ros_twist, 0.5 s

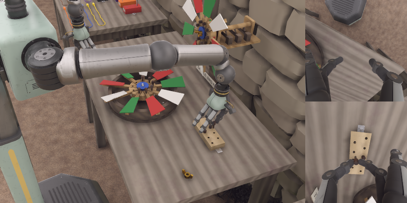R 657 -389 91, -7 -1 -100, -100 -1 7, 9, tips 0 -14 145, 23 88 141, 0 12 146, -23 89 140. L 362 321 142, 1 -6 -100, -24 97 -6, 65, tips 0 42 145, 23 -103 129, 0 -41 146, -23 -102 129. Base. Camera -103 -1148 1049, 40 66 -63, 86 -51 1

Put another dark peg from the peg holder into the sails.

right_twist: {linear: {x: -0.111, y: 0.233, z: 0.083}, angular: {x: 0.00, y: -0.01, z: 0.02}}
right_gripper: {position: 0.000}
right_thumb: {thumb_x: 0.000, thumb_y: 0.000, thumb_z: 0.000}
right_index: {index_x: 0.000, index_y: -0.005, index_z: 0.003}
right_middle: {middle_x: 0.000, middle_y: 0.000, middle_z: 0.000}
right_ring: {ring_x: 0.000, ring_y: -0.016, ring_z: 0.007}
left_twist: {linear: {x: -0.001, y: 0.000, z: 0.000}, angular: {x: 0.00, y: 0.00, z: 0.00}}
left_gripper: {position: 0.066}
left_thumb: {thumb_x: 0.000, thumb_y: 0.000, thumb_z: 0.000}
left_index: {index_x: 0.000, index_y: 0.000, index_z: 0.000}
left_middle: {middle_x: 0.000, middle_y: 0.000, middle_z: 0.000}
left_ring: {ring_x: 0.000, ring_y: 0.000, ring_z: 0.000}
cmd_vel: {linear: {x: 0.000, y: 0.000}, angular: {z: 0.000}}
